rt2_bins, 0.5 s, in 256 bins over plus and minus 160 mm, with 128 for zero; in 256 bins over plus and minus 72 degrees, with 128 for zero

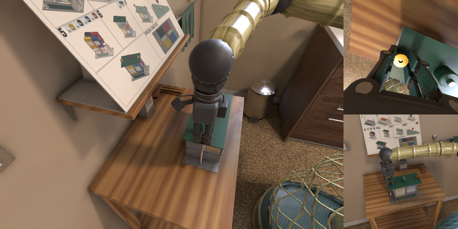R 635 264 176, 0 1 -100, 24 -97 -1, 27. Camera 541 567 581, 38 -59 -71, -87 -49 -7

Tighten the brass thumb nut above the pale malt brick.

0 128 129 128 127 129 29 212
